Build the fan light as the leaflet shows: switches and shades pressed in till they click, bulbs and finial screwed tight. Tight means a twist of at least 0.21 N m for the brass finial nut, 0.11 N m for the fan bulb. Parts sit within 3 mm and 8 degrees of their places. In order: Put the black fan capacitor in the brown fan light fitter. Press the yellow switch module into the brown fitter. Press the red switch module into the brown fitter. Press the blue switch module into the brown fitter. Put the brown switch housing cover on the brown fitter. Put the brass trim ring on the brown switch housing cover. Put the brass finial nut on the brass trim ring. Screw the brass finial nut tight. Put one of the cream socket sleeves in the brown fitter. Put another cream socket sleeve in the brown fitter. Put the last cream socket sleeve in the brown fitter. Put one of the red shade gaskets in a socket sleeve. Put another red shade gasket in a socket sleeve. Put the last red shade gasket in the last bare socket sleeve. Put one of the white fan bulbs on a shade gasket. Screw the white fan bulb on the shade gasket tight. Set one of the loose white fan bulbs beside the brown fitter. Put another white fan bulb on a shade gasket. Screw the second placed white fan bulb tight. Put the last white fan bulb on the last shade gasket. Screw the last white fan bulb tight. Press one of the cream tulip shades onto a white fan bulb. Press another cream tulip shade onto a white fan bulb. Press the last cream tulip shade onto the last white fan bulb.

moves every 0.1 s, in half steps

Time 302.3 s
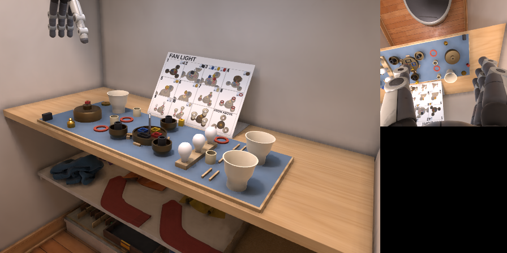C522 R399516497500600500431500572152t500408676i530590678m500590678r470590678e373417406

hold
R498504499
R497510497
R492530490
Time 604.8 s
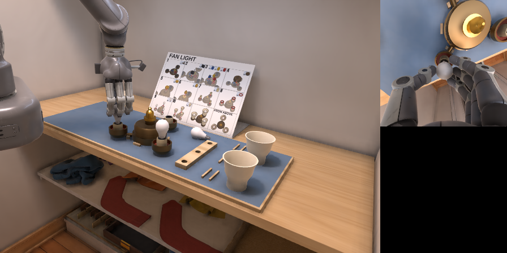C522 R439573478500600500534501406036t500471676i530521677m500531679r470521677e380436437

R502504501498616499500
R501504498498606499500
R500504500500566500500e462532520
hold
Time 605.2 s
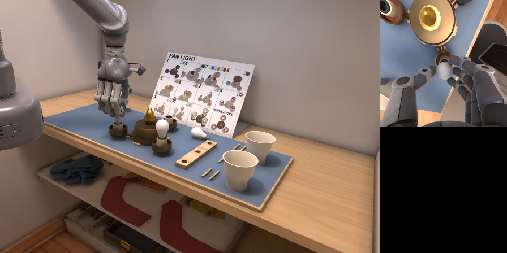C522 R440573478500600500463500407036t500471676i530521677m500531679r470521677e370443442

hold
hold
R500500500500500500500
hold
Rt500507498m500486496
hold
R500500500
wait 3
R500502500500498500500t500505499m500491498
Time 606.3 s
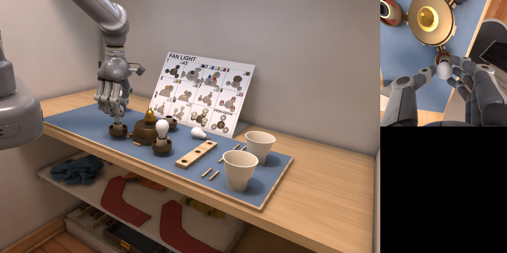C522 R440573478500600501462501408037t500471676i530521677m500531679r470521677e370444442

R500504500500494500500t500502500m500497500
R498504499497482501500t500499500i500501500m500501500r500501500
R498502499497462501500t500497500i500503500m500502500r500503500
R501502498500432500500t500496500i500504500m500503500r500504500
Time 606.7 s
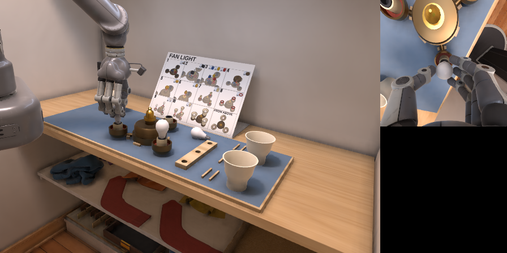C522 R439573478500600500472500404039t500470676i530521677m500532679r470521677e372442442

R502500496500406500500t500496500i500506500m500504500r500506500
R501498498500396500500t500495500i500510501r500510501
R500498500500396500500t500497500i500509501m500500499
R498500499500396500500r500506501
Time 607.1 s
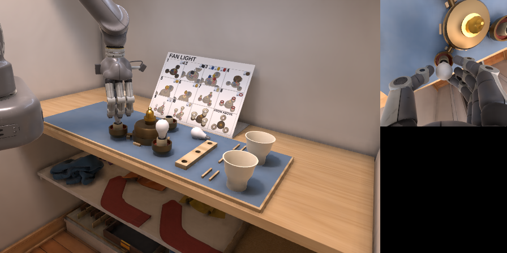C522 R439573478500600500551500414048t500465676i530531678m500536679r470531678e382435437

R498500499500396500500
R500498500500396500500r500502500
R500498500499396502500i500501500
R501500498499396502500
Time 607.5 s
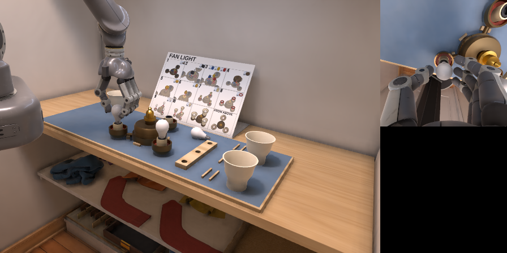C522 R439573478501600500595499469047t500464676i530533678m500534678r470534678e393430432

R501500498500396500500e536488484
R500498500500396500500
R500498500500396500500
R501500498499396502500
